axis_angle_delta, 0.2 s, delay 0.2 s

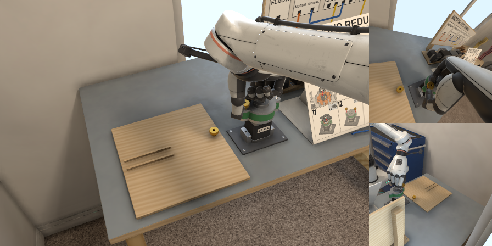R 563 -109 120, 1 0 -100, 44 -90 1, 15, tips 24 41 154, 25 92 157, 9 62 105, -14 57 94, -30 56 85. Camera 107 315 635, 65 -35 -67, -53 -85 -7

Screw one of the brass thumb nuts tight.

position: 0.1 -0.1 0.1; rotation: -0.01 0.01 1.00 22.9; gripper: 1.5; thumb: 0.0 0.0 0.0; index: 0.0 0.0 0.0; middle: 0.0 0.0 0.0; ring: 0.0 0.0 -0.1; little: 0.0 0.0 0.0
